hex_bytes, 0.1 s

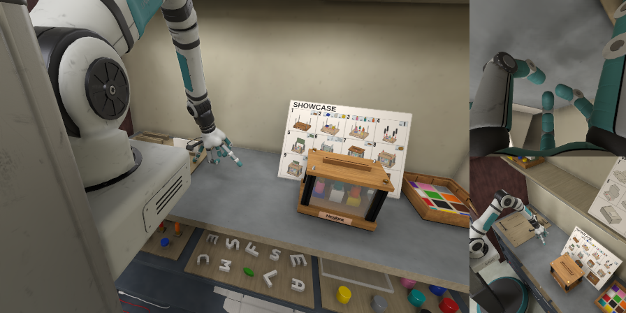R -34 440 820, 33 93 17, 39 -30 87, 22, tips 0 -19 133, 112 -37 130, 11 15 133, -11 16 133, -113 -36 129. Base. Camera 486, 3 46 89, 100 -6 0

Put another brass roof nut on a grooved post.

83A7FB7A483B83579ADCA800800800800800800800800800800800800800800800800800800
